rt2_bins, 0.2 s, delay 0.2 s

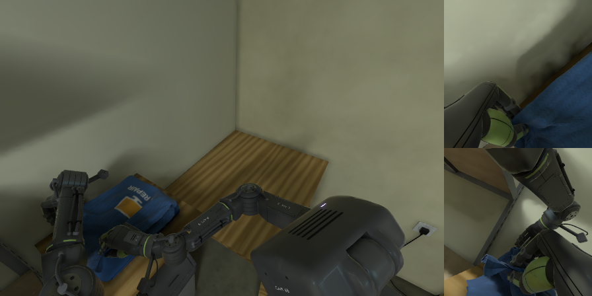R 512 263 1132, 54 55 -64, 57 32 76, 2, tips 16 34 125, 21 51 126, 4 52 126, -12 48 122, -28 49 109. L 711 324 1131, -9 26 -96, -94 -34 -1, 3, tips 16 -33 125, 23 -51 126, 6 -51 126, -12 -48 122, -27 -48 110. Base. Camera 36 191 1745, 62 -50 -60, -64 -76 -2

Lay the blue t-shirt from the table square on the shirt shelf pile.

0 128 128 128 128 128 128 255 128 128 128 128 128 128 128 128 128 128 128 128 128 128 128 128 127 128 128 128 128 255 128 128 128 128 128 128 128 128 128 128 128 128 128 128 128 128 128 128
